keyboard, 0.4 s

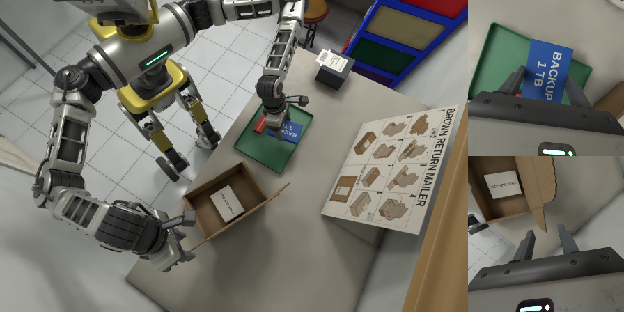R -109 591 -4, 33 93 -14, 50 -30 -81, 44. L 187 747 386, 38 91 -15, -36 0 -93, 76. Base. Camera 1702, 1 94 35, 100 -1 0

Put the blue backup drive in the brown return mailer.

L> a53 r15 s80 e13 x5
